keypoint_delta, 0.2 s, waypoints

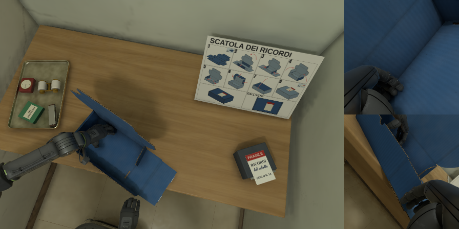R -171 954 -54, 0 99 13, 2 -13 99, 76, tips 12 -5 105, 18 83 105, 4 83 105, -11 83 102, -23 84 88. L -295 975 234, 1 100 2, -73 2 -68, 71, tips 13 2 104, 18 -81 105, 4 -82 105, -11 -81 102, -23 -82 89. Base. Camera 1769, -1 94 33, 100 1 0

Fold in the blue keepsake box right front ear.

R512503534501502503496498503i500499500m500500500r500500500l500501500 L500507499501500500500499500t505500500i500500500m500501501r500500500l500500500 B500500500
